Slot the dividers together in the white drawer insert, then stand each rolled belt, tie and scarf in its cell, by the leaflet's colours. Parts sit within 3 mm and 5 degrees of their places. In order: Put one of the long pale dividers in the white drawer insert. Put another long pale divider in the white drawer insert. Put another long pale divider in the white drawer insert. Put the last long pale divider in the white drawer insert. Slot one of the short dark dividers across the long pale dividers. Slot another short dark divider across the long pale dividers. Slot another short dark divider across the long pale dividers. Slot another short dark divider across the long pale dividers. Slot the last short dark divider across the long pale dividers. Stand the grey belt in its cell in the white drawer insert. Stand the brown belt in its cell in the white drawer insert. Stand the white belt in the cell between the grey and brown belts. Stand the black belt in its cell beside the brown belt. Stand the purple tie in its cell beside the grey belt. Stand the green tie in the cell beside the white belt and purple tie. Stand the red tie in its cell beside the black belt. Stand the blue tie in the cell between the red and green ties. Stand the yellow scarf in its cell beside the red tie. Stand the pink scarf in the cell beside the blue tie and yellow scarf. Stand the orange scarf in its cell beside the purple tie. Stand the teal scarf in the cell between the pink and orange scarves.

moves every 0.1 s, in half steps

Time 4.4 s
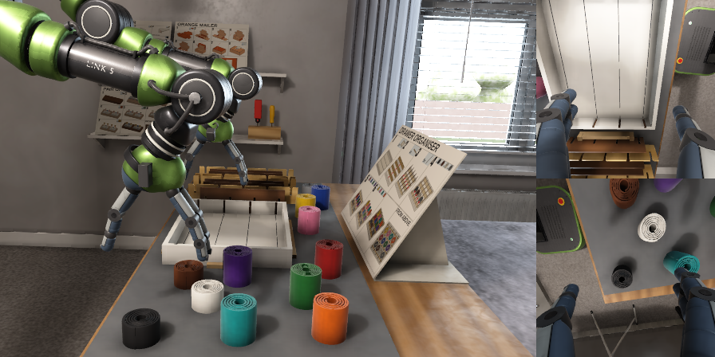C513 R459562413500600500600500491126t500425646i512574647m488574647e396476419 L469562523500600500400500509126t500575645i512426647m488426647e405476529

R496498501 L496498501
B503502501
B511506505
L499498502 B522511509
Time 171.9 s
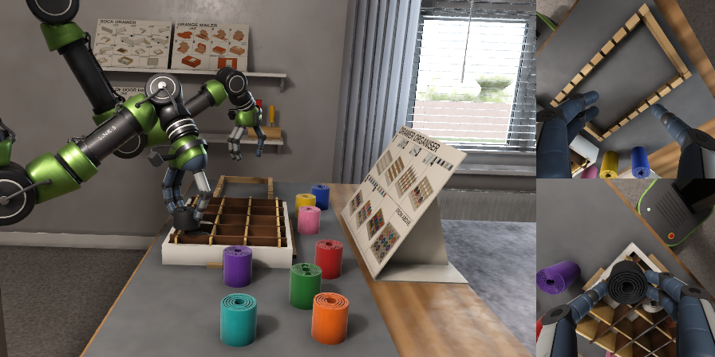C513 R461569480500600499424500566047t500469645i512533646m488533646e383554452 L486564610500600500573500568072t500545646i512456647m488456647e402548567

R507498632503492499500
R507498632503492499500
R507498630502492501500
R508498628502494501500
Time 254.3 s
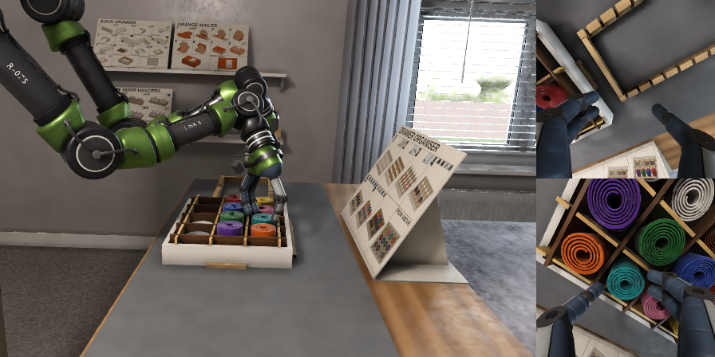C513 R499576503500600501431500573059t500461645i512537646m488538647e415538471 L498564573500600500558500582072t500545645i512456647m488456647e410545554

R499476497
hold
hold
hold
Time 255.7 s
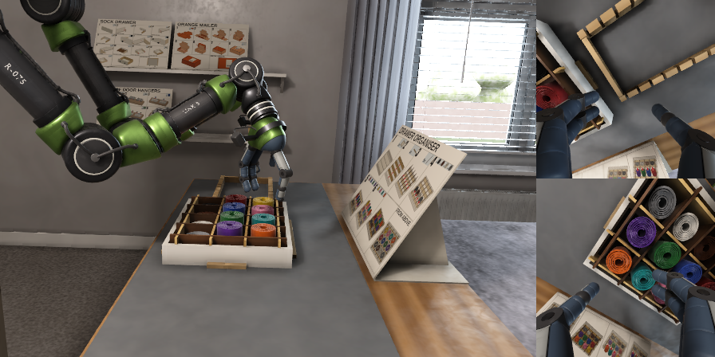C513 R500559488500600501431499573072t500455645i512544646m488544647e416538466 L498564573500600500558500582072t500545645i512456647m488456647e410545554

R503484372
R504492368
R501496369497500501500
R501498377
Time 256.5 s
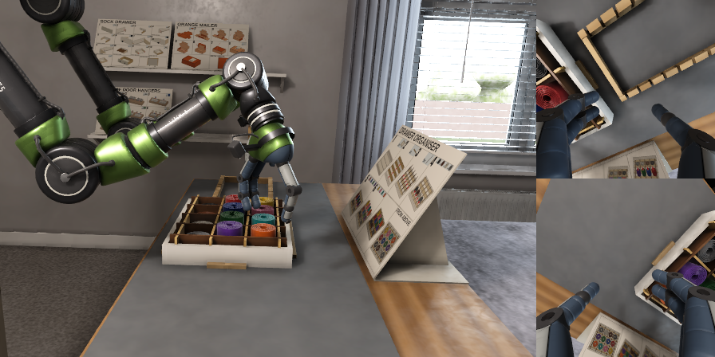C513 R502558450500600501431499573072t500455645i512544646m488544647e414543450 L498564573500600500558500582072t500545645i512456647m488456647e410545554

R499500478
hold
hold
R498498499
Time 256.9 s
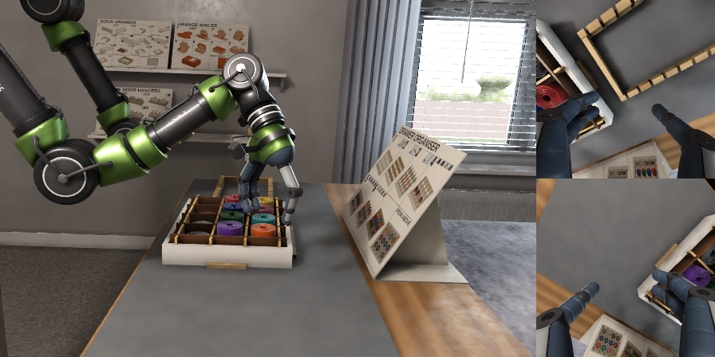C513 R502558448500600500431500573072t500455645i512544646m488544647e414543449 L498564573500600500558500582072t500545645i512456647m488456647e410545554

hold
hold
hold
hold
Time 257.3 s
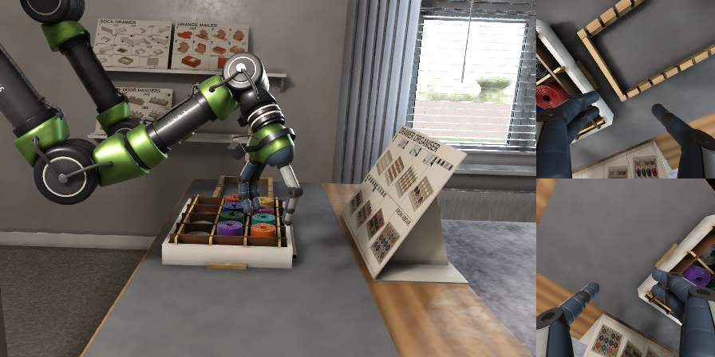C513 R502558448500600500431500573072t500455645i512544646m488544647e414543449 L498564573500600500558500582072t500545645i512456647m488456647e410545554

hold
hold
hold
hold
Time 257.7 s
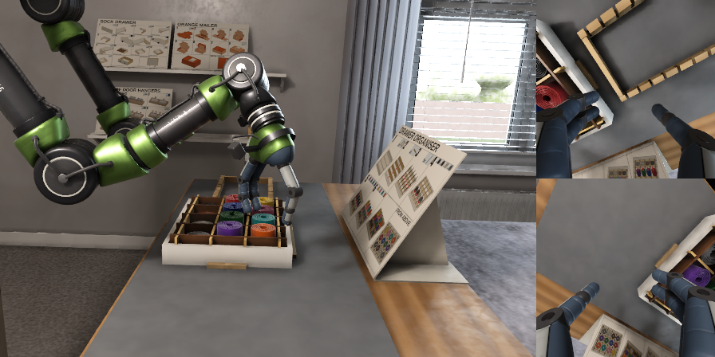C513 R502558448500600500431500573072t500455645i512544646m488544647e414543449 L498564573500600500558500582072t500545645i512456647m488456647e410545554

done
